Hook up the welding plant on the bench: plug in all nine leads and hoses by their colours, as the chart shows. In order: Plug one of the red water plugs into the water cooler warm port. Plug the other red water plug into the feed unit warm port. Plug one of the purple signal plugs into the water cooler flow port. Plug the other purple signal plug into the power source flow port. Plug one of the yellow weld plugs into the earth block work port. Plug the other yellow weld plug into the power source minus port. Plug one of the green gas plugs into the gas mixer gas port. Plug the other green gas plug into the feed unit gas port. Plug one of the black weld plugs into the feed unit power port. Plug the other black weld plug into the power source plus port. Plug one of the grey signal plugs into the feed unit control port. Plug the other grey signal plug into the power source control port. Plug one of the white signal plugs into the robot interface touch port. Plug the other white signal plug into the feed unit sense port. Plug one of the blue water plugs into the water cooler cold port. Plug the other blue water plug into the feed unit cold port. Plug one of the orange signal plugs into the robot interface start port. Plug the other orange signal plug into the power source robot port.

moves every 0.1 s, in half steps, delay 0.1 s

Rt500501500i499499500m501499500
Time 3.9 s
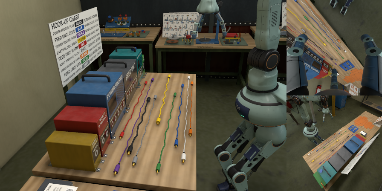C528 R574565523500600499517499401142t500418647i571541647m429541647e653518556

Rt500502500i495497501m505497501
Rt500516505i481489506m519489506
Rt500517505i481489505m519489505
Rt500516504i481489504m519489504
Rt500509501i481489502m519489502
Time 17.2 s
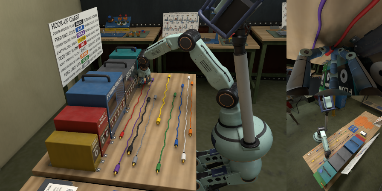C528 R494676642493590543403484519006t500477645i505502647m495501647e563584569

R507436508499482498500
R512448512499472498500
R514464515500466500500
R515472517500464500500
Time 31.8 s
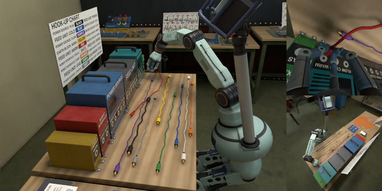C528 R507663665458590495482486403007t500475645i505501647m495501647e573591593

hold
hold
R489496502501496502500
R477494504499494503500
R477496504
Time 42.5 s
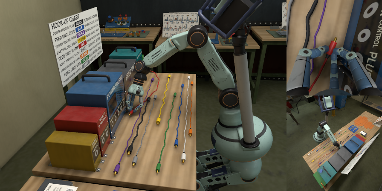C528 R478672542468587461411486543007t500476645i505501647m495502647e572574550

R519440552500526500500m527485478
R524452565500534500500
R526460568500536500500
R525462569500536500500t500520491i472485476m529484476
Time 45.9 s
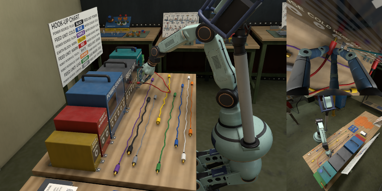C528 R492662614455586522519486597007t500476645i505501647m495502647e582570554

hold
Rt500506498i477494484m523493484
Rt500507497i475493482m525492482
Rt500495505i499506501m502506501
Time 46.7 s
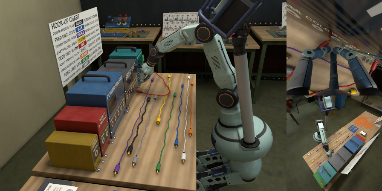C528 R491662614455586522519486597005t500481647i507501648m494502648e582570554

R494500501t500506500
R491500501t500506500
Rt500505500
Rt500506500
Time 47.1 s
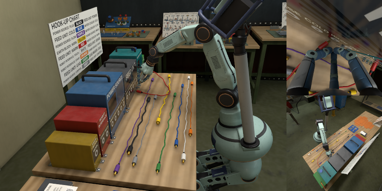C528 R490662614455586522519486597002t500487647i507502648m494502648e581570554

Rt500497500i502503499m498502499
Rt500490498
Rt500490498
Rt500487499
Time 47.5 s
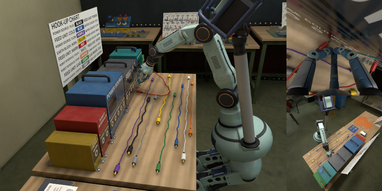C528 R490662614455586522519486597007t500484646i508504647m492504647e581570554

Rt500484501
hold
hold
hold
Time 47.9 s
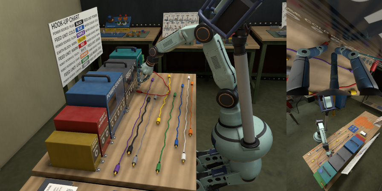C528 R490662614455586522519486597018t500469647i509505647m492504647e581570554

hold
hold
R500500500501492497500
R501500502500484496500
R501500502499478494500
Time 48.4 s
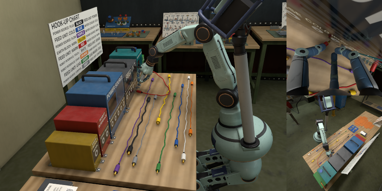C528 R490662614455587520515485598019t500466647i509505647m492504647e581570555

R500498500500472493500
R500500500502466492500
R501500502501464490500
R501498502501464490500
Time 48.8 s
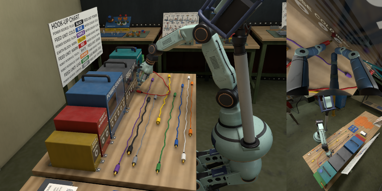C528 R490662614456589512495484599019t500466647i509505647m492504647e580571557

R500498500501464490500
R502500499502464492500
R502500499504464491500
R501500497504464491500
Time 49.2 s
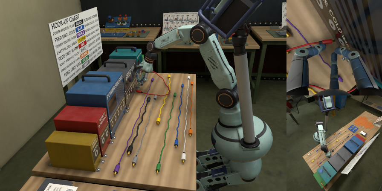C528 R490662614461592502467484593019t500466647i509505647m492504647e577573560

R499500498505466492500
R501500497505466492500
R500500496507464491500
R500498496508464493500
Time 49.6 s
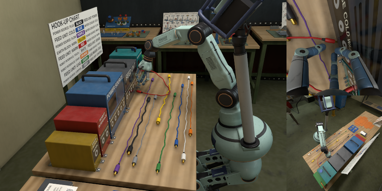C528 R491662613467594495442484580019t500466647i509505647m492504647e574575563

R502500496508464493500
R501500497508464493500
R500500496508464493500
R500500496509464495500
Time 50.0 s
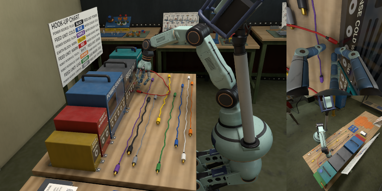C528 R491662612474596493420483557019t500466647i509505647m492504647e572577564

R501500495509464495500
R501500495509466495500
R500502493511466496500
R499502494511466496500
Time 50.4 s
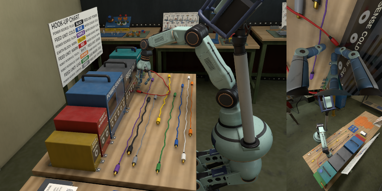C528 R492662611480598493407483532019t500466647i509505647m492504647e571578564

R500502496512464497500
R501502495511466498500
R500502493513466499500
R499504494513466499500
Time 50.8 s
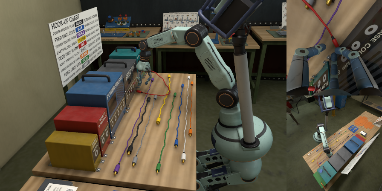C528 R492662610483598497402483504019t500466647i509505647m492504647e571577562

R499504494514464501500
R499504494514466501500
R499506494515468503500
R496508493516466504500
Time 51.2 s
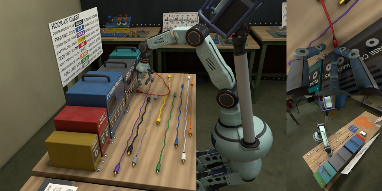C528 R491663609482598503404483479019t500466647i509505647m492504647e572576561

R495506496516466504500
R494508494516468507500
R494510494517470509500
R495510496517468509500
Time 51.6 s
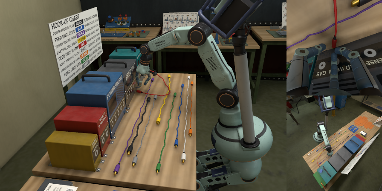C528 R490665608476597509413483454019t500466647i509505647m492504647e574574558

R495510496517468509500
R495510499516472511500
R496508498513474511500
R497508499510480508500
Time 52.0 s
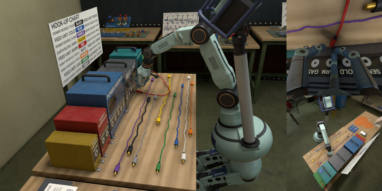C528 R489667607465592515430485431019t500466647i509505647m492504647e577572556

R497506499506486506500
R500502500504492502500
R500500500
hold
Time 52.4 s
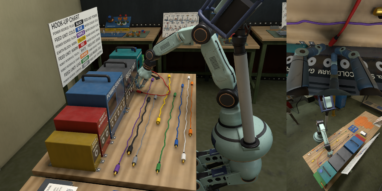C528 R488668607460590516437486424019t500466647i509505647m492504647e578572555

hold
hold
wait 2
R499514491498502501500
R500528484498504504500
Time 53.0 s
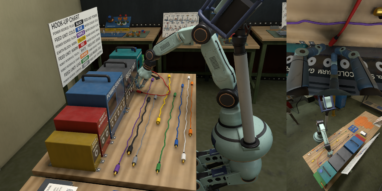C528 R488669607460590516437485424019t500466647i509505647m492504647e578572555

R500534488
R500532496
R499528498
R499520498
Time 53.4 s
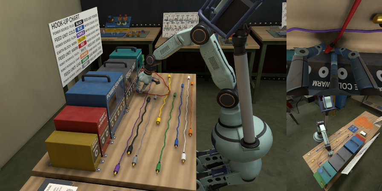C528 R488676604459590516436484425019t500466647i509505647m492504647e576573556

R500510500
hold
R500504500
hold
Rt500504501i495497500m505498500
hold
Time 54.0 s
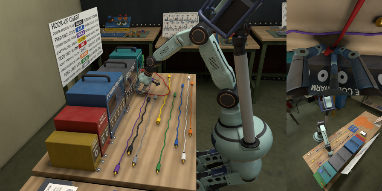C528 R488677605459590516436484425018t500467646i508505647m492504647e575573556

R499502498t500505500
Rt500506500
Rt500506500
R500502500t500501500i496498498m504498498
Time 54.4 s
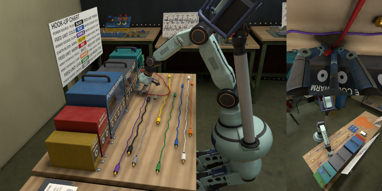C528 R488677604459590516436484425012t500473647i507503648m494503648e575573556

Rt500511495i482491488m517491488
R500504500t500522489i470483475m529484476
R500500500t500529484i464480464m536481465
R500482500t500522489i469483473m530484474
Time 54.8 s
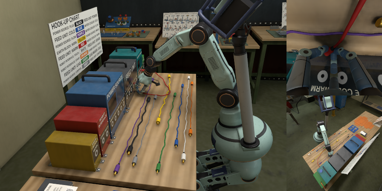C528 R488678604459590516436484425008t500475646i505502647m495501647e575573556

R500462500t500519491i473485477m527486478
R505442501500494500500
R513430502500488500500
R521432504500478500500
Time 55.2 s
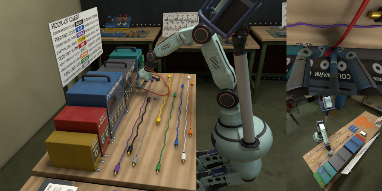C528 R489666604458590514439484422007t500475646i505502647m495501647e581570554

R528442504499470498500t500520491i471484476m528485477
R532458507499468498500t500519491i472485477m527486478
R532472507500466500500t500522490i470484474m529485475
R531490505500466500500t500521490i471484475m529485476
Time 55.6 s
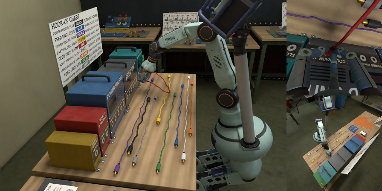C528 R495657605457590505456484411007t500475646i505502647m495501647e585568552

R529504506500466500500t500519491i473485477m527486478
R518520508501470497500
R505530509501476497500
R489534509
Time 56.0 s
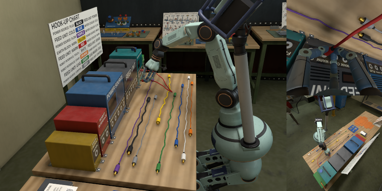C528 R500659607457590494480485403007t500475646i505502647m495501647e584569555

R481528507500496500500
R485516502
hold
hold
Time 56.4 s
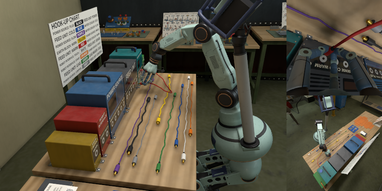C528 R497663607457590493482485403007t500475646i505502647m495501647e581571557

hold
hold
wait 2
R490498503501496506500
R481498504503494512500
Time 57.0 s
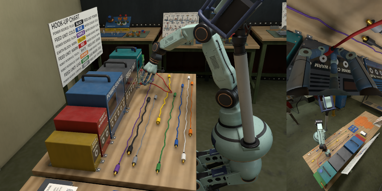C528 R496663608456589493484485403007t500475646i505502647m495501647e581571558

R480498505502494511500
R480498505502496508500
R480498505501498506500
R486500504
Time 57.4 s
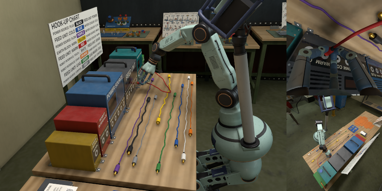C528 R491663609450586493487485402007t500475646i505502647m495501647e580572559

R492500502
hold
Rt500522490i469484474m529485475
Rt500524488i467482470m532483471
Rt500527486i464481465m534482466
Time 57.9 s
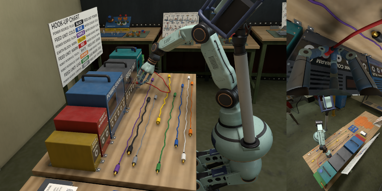C528 R491663609450586493488485402007t500475645i505502647m496501646e579572559

R493500500
R488500503
R483500503
R483500503
R480500502
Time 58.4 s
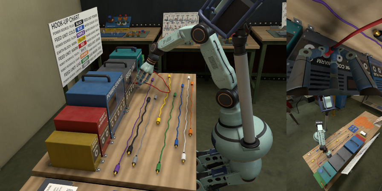C528 R489663609450586493487485402007t500476645i506502647m496501646e578573560

R479500503
R483502503
hold
hold
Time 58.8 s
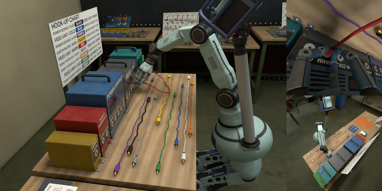C528 R488663609450587493487485402007t500476645i506502647m496501646e577573561

R498500501
R506500499
R506500499500498500500
Rt500524488i467482469m532483471
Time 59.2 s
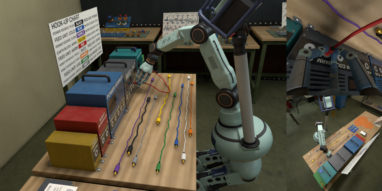C528 R488663609450586493487485402007t500476645i505502647m496501646e578573560

Rt500525487i466481468m533483469
Rt500527486i465480466m534482467
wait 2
Rt500490500i497499496m503500497
Rt500484499i504503500m496504500
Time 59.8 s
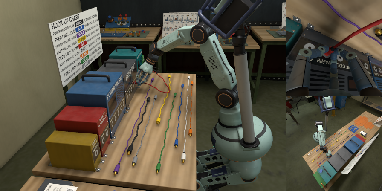C528 R488663609450586493488485402008t500475645i505502647m495501647e578573560

Rt500486498
Rt500488499
Rt500499502
Rt500503503
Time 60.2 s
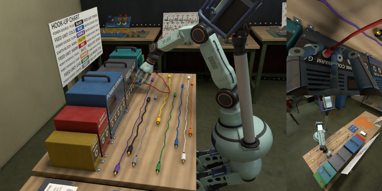C528 R489663609450586493488485402024t500459644i509505647m492505646e578573560

Rt500505502
hold
hold
hold
R508482498
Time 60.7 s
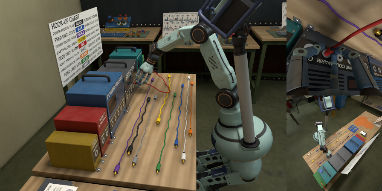C528 R489663609450586493488485402021t500464646i509505647m492505646e578573560

R518462494
R537446492
R550444494500504500500
R546456508499516498500
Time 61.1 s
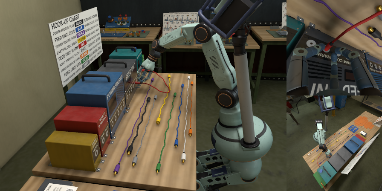C528 R494654608450586493487485402021t500464646i509505647m491505646e585569554

R532472523499528498500
R518486531499534498500
R509494532501534497500
R506496534501534497500
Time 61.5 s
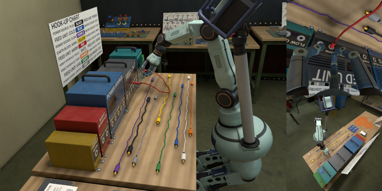C528 R501648612450587501470484406021t500464646i509505647m492505646e589567551

R504496535499536498500
R505496536499536498500
R504498535501534497500
R504500535501536497500
